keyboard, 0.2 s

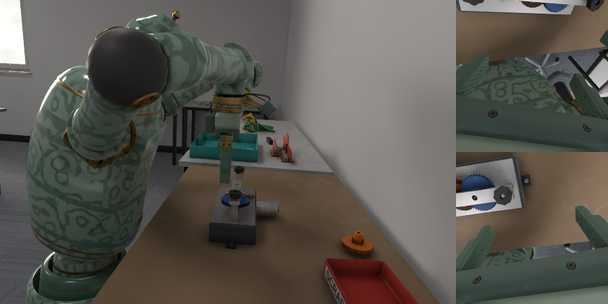R 4 195 663, 0 100 0, 1 0 -100, 110. L -14 176 866, -32 85 -41, -9 -46 -88, 110. Base. Camera 383, 1 23 97, 100 -5 0

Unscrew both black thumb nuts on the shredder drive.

L> d16 f11 w19 i7 e4 l8
